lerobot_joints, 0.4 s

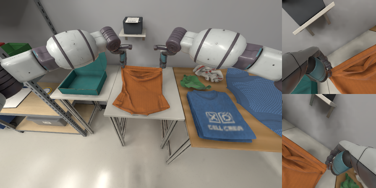R joints 111 42 -87 95 54 -69 61, 862 -155 159, -1 0 -100, 100 -3 -1, 0, tips 20 58 149, 31 67 154, 5 64 152. L joints 107 38 -81 91 53 -69 54, 879 128 158, -1 0 -100, -100 4 1, 0, tips 22 -53 151, 31 -69 154, 6 -66 153. Torso joints 432. Base. Head 0 48. Camera 217 0 584, 67 0 -74, 0 -100 0
{"right_j1.pos": 111.1, "right_j2.pos": 41.7, "right_j3.pos": -86.6, "right_j4.pos": 94.7, "right_j5.pos": 53.6, "right_j6.pos": -69.5, "right_j7.pos": 60.8, "right_grip.pos": 0, "right_thumb_x.pos": 19.7, "right_thumb_y.pos": 58.4, "right_thumb_z.pos": 149.1, "right_index_x.pos": 31.0, "right_index_y.pos": 67.4, "right_index_z.pos": 154.0, "right_middle_x.pos": 5.5, "right_middle_y.pos": 64.0, "right_middle_z.pos": 151.8, "left_j1.pos": 107.5, "left_j2.pos": 38.2, "left_j3.pos": -81.4, "left_j4.pos": 90.9, "left_j5.pos": 52.9, "left_j6.pos": -69.3, "left_j7.pos": 54.3, "left_grip.pos": 0, "left_thumb_x.pos": 21.6, "left_thumb_y.pos": -52.9, "left_thumb_z.pos": 151.0, "left_index_x.pos": 30.8, "left_index_y.pos": -68.6, "left_index_z.pos": 154.3, "left_middle_x.pos": 6.4, "left_middle_y.pos": -66.3, "left_middle_z.pos": 153.0, "t1.pos": 431.9, "forward.pos": 0.0, "left.pos": 0.0, "turn_left.pos": 0.0, "pan.pos": 0.0, "tilt.pos": 48.1}

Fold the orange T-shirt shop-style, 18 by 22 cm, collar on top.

{"right_j1.pos": 108.3, "right_j2.pos": 37.7, "right_j3.pos": -87.5, "right_j4.pos": 85.1, "right_j5.pos": 52.0, "right_j6.pos": -63.6, "right_j7.pos": 58.0, "right_grip.pos": 0, "right_thumb_x.pos": 24.2, "right_thumb_y.pos": 74.0, "right_thumb_z.pos": 142.0, "right_index_x.pos": 29.6, "right_index_y.pos": 52.0, "right_index_z.pos": 147.2, "right_middle_x.pos": 6.1, "right_middle_y.pos": 60.7, "right_middle_z.pos": 150.2, "left_j1.pos": 105.2, "left_j2.pos": 33.9, "left_j3.pos": -82.5, "left_j4.pos": 81.1, "left_j5.pos": 51.5, "left_j6.pos": -63.4, "left_j7.pos": 51.3, "left_grip.pos": 0, "left_thumb_x.pos": 24.6, "left_thumb_y.pos": -73.2, "left_thumb_z.pos": 142.3, "left_index_x.pos": 29.1, "left_index_y.pos": -51.6, "left_index_z.pos": 147.0, "left_middle_x.pos": 6.1, "left_middle_y.pos": -61.0, "left_middle_z.pos": 150.5, "t1.pos": 432.0, "forward.pos": -0.1, "left.pos": 0.2, "turn_left.pos": 0.0, "pan.pos": 0.0, "tilt.pos": 48.1}
